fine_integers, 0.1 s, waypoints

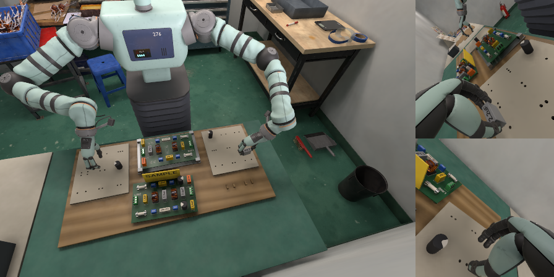R 445 -266 95, 0 0 -100, 97 -25 0, 33, tips 12 17 104, 21 62 106, 5 62 106. L 518 322 98, 0 1 -100, -11 99 1, 31, tips 13 -17 105, 20 -61 105, 5 -61 106. Base. Camera 897 32 757, -57 17 -80, 23 97 5
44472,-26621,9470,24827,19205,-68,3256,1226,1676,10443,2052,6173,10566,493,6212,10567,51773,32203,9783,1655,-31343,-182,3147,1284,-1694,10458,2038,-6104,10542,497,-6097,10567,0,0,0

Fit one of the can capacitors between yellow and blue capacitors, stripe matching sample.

44423,-21193,8265,24749,19339,-10,3263,1250,1786,10441,2050,6115,10564,492,6152,10562,48369,22373,12230,8618,-30149,-87,1726,1302,-2860,10256,1983,-5546,10452,469,-5459,10406,17,79,5
